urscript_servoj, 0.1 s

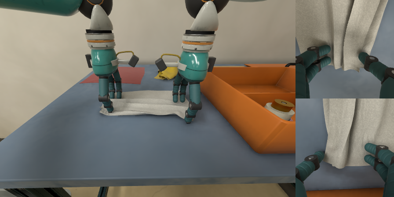R joints 89 47 -86 100 87 -75 71, 446 -100 17, 1 0 -100, 100 2 1, 71, tips 0 -46 146, 12 43 147, -12 43 147. L joints 80 43 -72 92 -98 85 -114, 475 105 17, -1 0 -100, -100 -2 1, 49, tips 0 33 146, 12 -33 147, -12 -33 147. Torso joints 482. Base. Head 0 32. Camera 197 0 199, 85 0 -53, 0 -100 0
servoj([1.5586, 0.8138, -1.4952, 1.7418, 1.5241, -1.3084, 1.2390]) # right
rq_move(111) # right
set_thumb([0.000, -0.046, 0.146]) # right
set_index([0.012, 0.043, 0.147]) # right
set_middle([-0.012, 0.043, 0.147]) # right
servoj([1.4028, 0.7502, -1.2532, 1.6024, -1.7145, 1.4905, -1.9879]) # left
rq_move(156) # left
set_thumb([0.000, 0.033, 0.146]) # left
set_index([0.012, -0.033, 0.147]) # left
set_middle([-0.012, -0.033, 0.147]) # left
set_torso([0.482])
set_base([0.000, 0.000, 0.0000])
set_head([-0.0011, 0.5598])

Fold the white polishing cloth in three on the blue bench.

servoj([1.5568, 0.8102, -1.4963, 1.7323, 1.5309, -1.3116, 1.2318]) # right
rq_move(109) # right
set_index([0.012, 0.045, 0.147]) # right
set_middle([-0.012, 0.044, 0.147]) # right
servoj([1.4045, 0.7405, -1.2546, 1.5755, -1.7115, 1.4900, -2.0045]) # left
rq_move(83) # left
set_thumb([0.000, 0.052, 0.146]) # left
set_index([0.012, -0.052, 0.146]) # left
set_middle([-0.012, -0.052, 0.146]) # left
set_base([0.000, 0.000, 0.0003])
set_head([0.0013, 0.5596])
